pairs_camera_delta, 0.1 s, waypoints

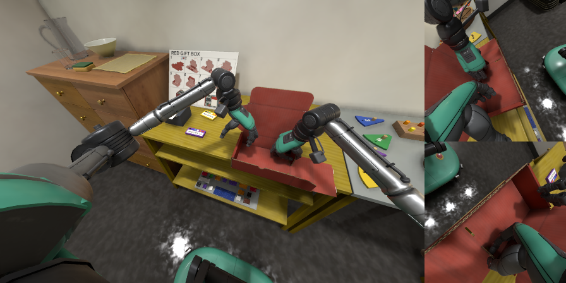R 305 60 539, 59 50 64, -78 14 62, 26, tips 15 34 125, 21 51 122, 1 99 126, -13 107 122, -28 104 102. L 87 -8 523, -19 62 76, -96 -27 -3, 88, tips 15 4 124, 21 -98 126, 4 -99 126, -13 -98 121, -28 -97 106. Base. Camera 1222, -8 -67 -74

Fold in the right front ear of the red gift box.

R: position x=+4 y=+6 z=+9 rotation rx=-1.3 ry=+0.8 rz=-0.6 grip=-14 thumb thumb_x=-2 thumb_y=+9 thumb_z=-2 index index_x=+0 index_y=-3 index_z=-1 middle middle_x=+1 middle_y=+9 middle_z=+0 ring ring_x=+1 ring_y=+0 ring_z=+0 little little_x=+0 little_y=-1 little_z=+0 | L: position x=+6 y=+1 z=+0 rotation rx=-0.5 ry=-4.7 rz=-2.5 thumb thumb_x=+0 thumb_y=+0 thumb_z=+0 index index_x=+0 index_y=+0 index_z=+0 middle middle_x=+0 middle_y=+0 middle_z=+0 ring ring_x=+0 ring_y=+0 ring_z=+0 little little_x=+0 little_y=-1 little_z=-1 | base forward=+0 left=+0 turn_left=+0.0
